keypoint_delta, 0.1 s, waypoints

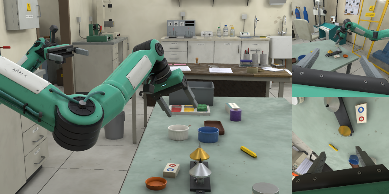R 107 296 1157, 49 85 20, -84 40 35, 80. L -282 161 1474, 72 7 -69, -70 9 -71, 110. Camera 509, 0 22 98, 100 1 0

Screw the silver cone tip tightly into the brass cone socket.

done
